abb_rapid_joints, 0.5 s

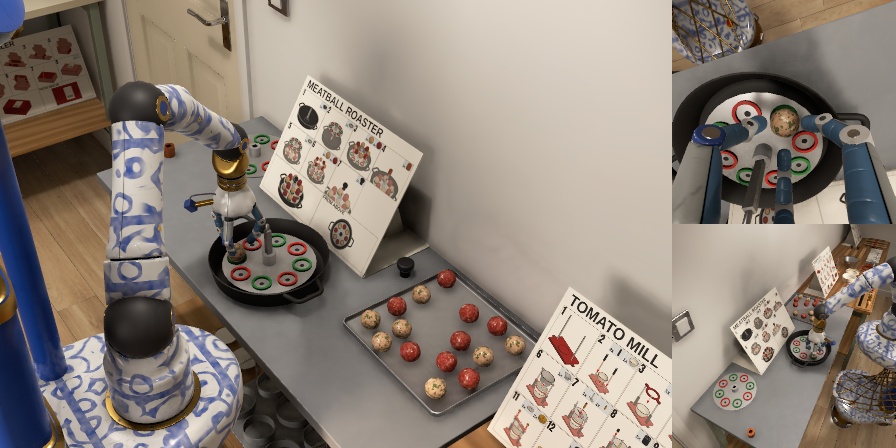R joints -60 37 -24 102 21 46 -19, 404 318 72, -1 1 -100, 71 70 0, 45, tips 0 -30 146, 26 15 146, -26 15 146. Torso joints 515. Base. Camera -266 -990 1235, 46 65 -61, 81 -58 0
MoveAbsJ [-60.3,36.6,-23.8,102.0,20.8,46.0,-18.7], vmax, fine, tool0;
g_MoveTo 44.6;
Set_thumb [0.0,-30.3,146.2];
Set_index [26.5,15.2,146.2];
Set_middle [-25.9,15.3,145.9];
Set_torso [514.9];
Set_base [0.0,0.0,0.0];

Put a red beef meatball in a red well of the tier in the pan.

MoveAbsJ [-57.8,27.4,-28.5,99.5,16.0,57.5,-25.1], vmax, fine, tool0;
g_MoveTo 45.9;
Set_thumb [0.0,-30.9,146.2];
Set_index [26.1,14.6,146.1];
Set_middle [-27.1,15.4,146.9];
